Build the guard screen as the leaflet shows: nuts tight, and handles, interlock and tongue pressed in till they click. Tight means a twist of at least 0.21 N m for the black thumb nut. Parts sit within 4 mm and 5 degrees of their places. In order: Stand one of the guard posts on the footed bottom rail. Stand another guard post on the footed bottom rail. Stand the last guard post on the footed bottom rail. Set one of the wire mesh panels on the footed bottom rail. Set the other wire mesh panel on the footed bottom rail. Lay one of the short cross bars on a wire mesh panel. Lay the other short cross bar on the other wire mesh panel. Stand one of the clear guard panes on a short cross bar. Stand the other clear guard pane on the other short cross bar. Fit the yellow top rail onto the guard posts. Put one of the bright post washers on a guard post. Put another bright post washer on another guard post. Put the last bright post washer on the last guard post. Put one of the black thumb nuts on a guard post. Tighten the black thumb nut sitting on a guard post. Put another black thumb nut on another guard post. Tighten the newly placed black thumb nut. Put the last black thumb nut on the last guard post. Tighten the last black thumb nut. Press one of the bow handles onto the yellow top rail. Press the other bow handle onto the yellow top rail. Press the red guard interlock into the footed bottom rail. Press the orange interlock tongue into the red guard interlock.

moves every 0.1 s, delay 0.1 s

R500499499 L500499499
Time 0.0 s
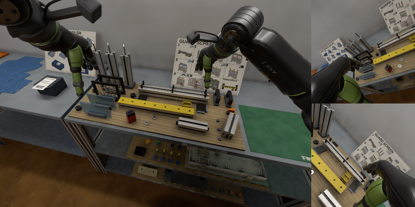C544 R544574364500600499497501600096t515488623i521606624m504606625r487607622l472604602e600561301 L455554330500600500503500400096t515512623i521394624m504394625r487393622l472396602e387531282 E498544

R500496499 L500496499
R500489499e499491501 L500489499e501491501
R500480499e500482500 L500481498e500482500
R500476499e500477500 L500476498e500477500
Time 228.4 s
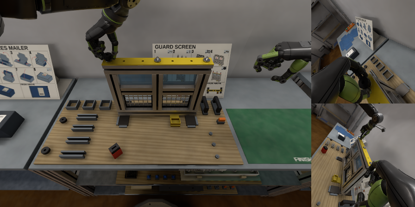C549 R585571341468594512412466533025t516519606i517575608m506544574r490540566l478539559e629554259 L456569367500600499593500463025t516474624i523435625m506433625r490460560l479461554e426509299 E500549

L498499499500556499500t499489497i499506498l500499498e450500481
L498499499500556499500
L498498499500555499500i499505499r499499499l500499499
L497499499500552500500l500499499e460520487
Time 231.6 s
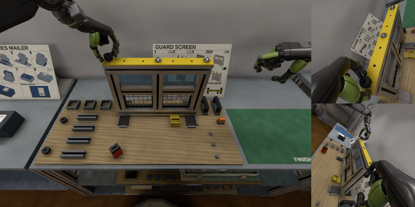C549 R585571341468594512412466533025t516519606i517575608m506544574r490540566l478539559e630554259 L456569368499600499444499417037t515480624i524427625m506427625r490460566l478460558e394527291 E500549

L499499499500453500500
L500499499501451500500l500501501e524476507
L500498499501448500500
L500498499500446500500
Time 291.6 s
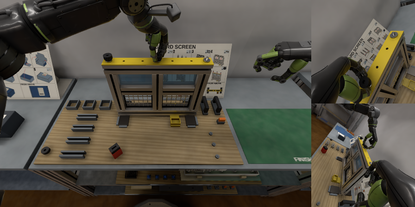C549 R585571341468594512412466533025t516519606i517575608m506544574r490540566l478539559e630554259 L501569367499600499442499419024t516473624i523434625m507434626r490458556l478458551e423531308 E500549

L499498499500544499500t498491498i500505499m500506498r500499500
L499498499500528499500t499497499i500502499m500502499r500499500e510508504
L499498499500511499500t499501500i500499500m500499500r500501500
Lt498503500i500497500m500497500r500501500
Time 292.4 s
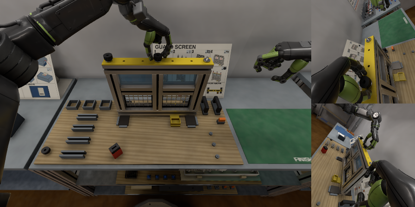C549 R585571341468594512412466533025t516519606i517575608m506544574r490540566l478539559e630554259 L501569368500600500409500458037t516479624i524427625m506427625r490459558l478459553e424538311 E500549

L499500499500497500500i500501500l500500503
L498499499500480500500m500501500r500500504l500500503
L498499499500463500500l500500502
L498498498501455500500r500500502l501501503
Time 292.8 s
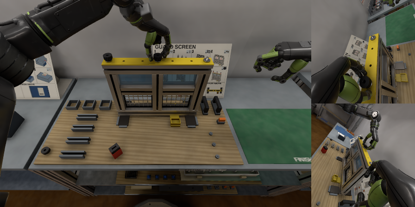C549 R585571341468594512412466533025t516519606i517575608m506544574r490540566l478539559e630554259 L501569367499600499419499441037t515479624i524428625m506427625r490459564l478460557e423537310 E500549

L499498498501453500500l500500501
L500499499501453500500l500500501
L500499499500453500500l500500501e528479500
L500499499500453500500
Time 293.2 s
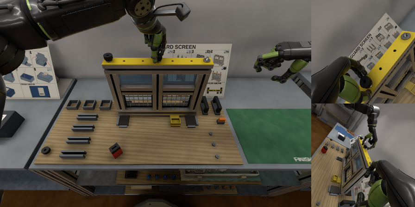C549 R585571341468594512412466533025t516519606i517575608m506544574r490540566l478539559e630554259 L501569368499600500475500403037t515479624i524428625m506427625r490459566l478460559e425528308 E500549

L499499499500453500500t500494500i500505500m500506500
L499499498500454500500t500497500i500501500m500501500
L498499498500457500500t500493499i500503500m500503500r500500499l501500499e545495500
L499499498500472500500t500500499i500504500m500505500r499500500l501500500
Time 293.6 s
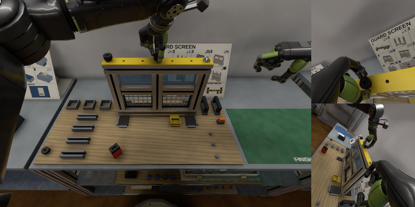C549 R585571341468594512412466533025t516519606i517575608m506544574r490540566l478539559e629554259 L501569368500600500542500409032t515477625i524430625m506430625r490460566l478460560e440523309 E500549

Lm500505500
Lt500501500i500505500m500505500r500500501
L498499498500500500500i499500500m500501500
L499499498t501494500i499502500m500502499r500500499l500500499
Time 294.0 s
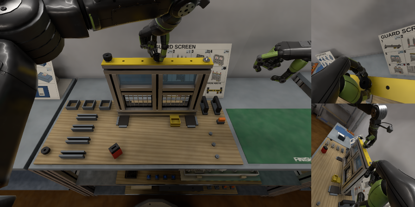C549 R584571341468594512412466533025t516519606i517575608m506544574r490540566l478539559e629554259 L500569368500600500557500418027t515477624i524435625m506435625r490460566l479461560e447522308 E500549

L499499498500502500500t501487498i499504499m500504498r500500497l500500497
L499499499500513500500t502478494i499511497m499510496
L499499499500524500500t503469488i498516494m499515493r500500497l501500497
L498499499500530500500i498516494r500500497l501500498
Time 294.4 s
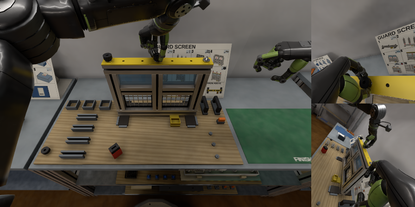C549 R585571341468594512412466533025t516519606i517575608m506544574r490540566l478539559e629554259 L500569368499600500546500411024t516474624i523434625m506435625r490460563l479460557e445522309 E500549

L498499499500531500500t500468488i498518494m500516494l501500498
L499499500500530499500t498469488m500515494r500500497l500500498e475505499
L500499500500530499500t496469488l500500498
L500499499500531500500
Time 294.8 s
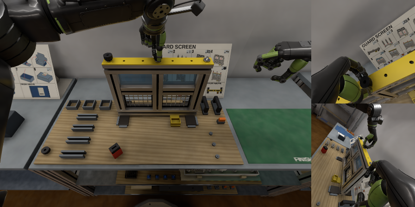C549 R585570341468594512412466533025t516519606i517575608m506544574r490540566l478539559e630554260 L501569368500600500497500400022t520474624i524435625m505438625r490460560l479460554e431524308 E500549

L500499499500529500500t495468487m500513494r500499497l500499498
L500499499500518500500
L500499498500507499500
Lt492468487r499499499l500499499
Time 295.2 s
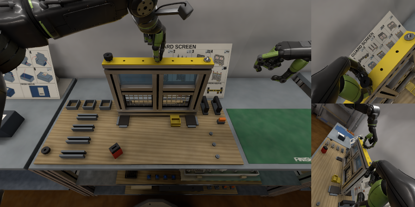C549 R585570341468594512412466533025t516519606i517575608m506544574r490540566l478539559e630554259 L501569368499600500471499404022t521473624i524435625m505438624r490459557l479459552e426527308 E500549

hold
L500499498500503500500
L500499498500512500500t491468487r500498499
L500499498500519500500e493506500
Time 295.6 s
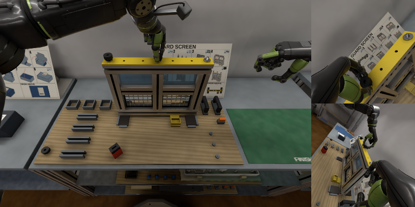C549 R585570341468594512412466533025t516519606i517575608m506544574r490540566l478539559e630554259 L501569368499600500464500407022t521473624i524435625m505438624r490458556l478459551e425528308 E500549

L499499498500515500500t490468487m501512495l500500499
hold
Lt488468487
L500499498
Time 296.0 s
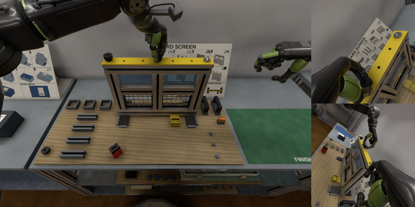C549 R585571341468594512412466533025t516519606i517575608m506544574r490540566l478539559e630554259 L501569368499600500454500411022t521473624i524435625m506437625r490457556l478458551e423529308 E500549

Lt495476492i499513496m500510496
Lt496491498i500505499m500504499
Lt500501500i500499500m500499500
Lt499503500i500497500m500497500
Lt499504500i500495500m500495500
Lt496507500i500492500m500491500r500502503l501502502
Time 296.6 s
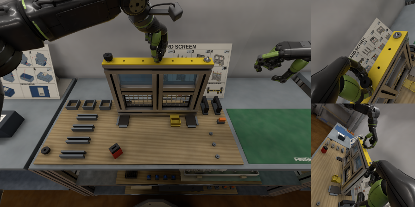C549 R585571341468594512412466533025t516519606i517575608m506544574r490540566l478539559e630554259 L501569368499600500453500412027t522476624i524433626m506435625r490457556l478459551e423529308 E500549

Lt495504500i500495500m500491500r500504505l501502505
Lm500495500r500501505
L497497499t497502500i500498500m500497500r500501503
L496485498r500500502l500499503
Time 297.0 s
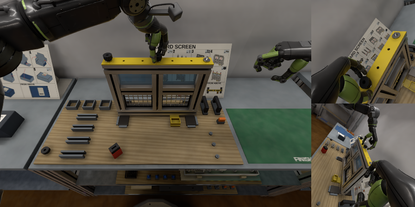C549 R585571341468594512412466533025t516519606i517575608m506544574r490540566l478539559e630554259 L501569367499600500452500412040t517481624i524426626m506426625r490460560l479461555e423529308 E500549

L492473494t499501500r500500502l500500503
L478476485r500500502
L463487476r500500502
L455498473r500500502l500500501e456501481
